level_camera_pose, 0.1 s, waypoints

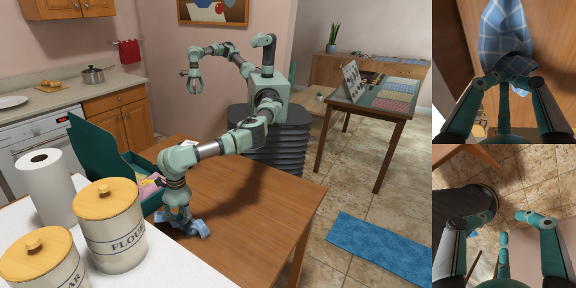R -146 527 1622, 0 98 -18, -1 18 98, 45, tips 0 -31 147, 26 16 147, -26 15 147. L -132 643 615, -1 100 -2, 15 2 99, 0, tips 0 10 145, 5 1 146, -9 -4 147. Base. Camera 710, -1 50 87, 100 1 0
R464632656500598482499518598045t500500500i500500500m500500500 L467661404499600498515502599000t500500500i500500500m500500500 B500500500

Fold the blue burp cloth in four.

Ri501500500 L469654405500600500517500599039t500473481i466516466m536520466
